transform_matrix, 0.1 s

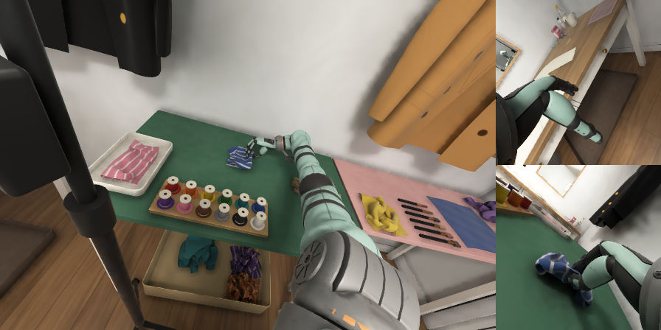R 477 -647 35, 36 34 -87, 79 39 47, 0, tips 12 28 104, 17 38 104, 4 37 103. L 666 220 168, 0 0 -100, -99 -16 0, 81, tips 13 10 103, 18 -89 104, 3 -89 105. Base. Head -55 30. Camera 212 -76 498, 31 -71 -63, -78 -57 26
right matrix: -0.502 0.788 0.355 0.477 0.855 0.391 0.341 -0.647 0.130 0.475 -0.870 0.035; gripper: 0.000; thumb: 0.012 0.028 0.104; index: 0.017 0.038 0.104; middle: 0.004 0.037 0.103
left matrix: 0.162 -0.987 -0.002 0.666 -0.987 -0.162 -0.002 0.220 0.002 0.002 -1.000 0.168; gripper: 0.081; thumb: 0.013 0.010 0.103; index: 0.018 -0.089 0.104; middle: 0.003 -0.089 0.105
base: 0.000 0.000 0.000
head: -0.961 0.522

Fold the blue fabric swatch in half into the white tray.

right matrix: -0.524 0.781 0.340 0.467 0.836 0.396 0.379 -0.636 0.162 0.483 -0.861 0.035; thumb: 0.015 0.052 0.093; index: 0.015 0.022 0.095; middle: 0.004 0.031 0.100
